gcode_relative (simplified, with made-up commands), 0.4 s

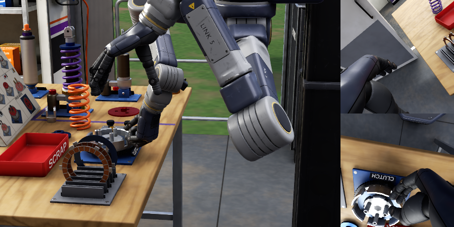R 404 -72 86, 81 -46 -36, -31 18 -93, 9, tips 14 35 125, 24 59 125, 6 59 125, -10 40 63, -22 39 57. L 305 369 328, 0 0 -100, -100 0 0, 96, tips 15 12 123, 21 -106 124, 4 -106 125, -13 -107 122, -28 -104 102. Base. Camera 61 1433 603, 14 -95 -29, -99 -15 -1

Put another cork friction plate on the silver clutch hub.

T1 G91 G1 X-6.1 Y5.8 Z20.5 A5.8 B1.0 C-2.8 S13.8
T1 M100 (thumb) 0.4 -1.0 -0.1
T1 M100 (index) 0.0 1.4 0.0
T1 M100 (middle) 0.0 1.0 0.0
T1 M100 (ring) 0.0 -0.1 2.3
T1 M100 (little) -0.3 -0.1 1.6
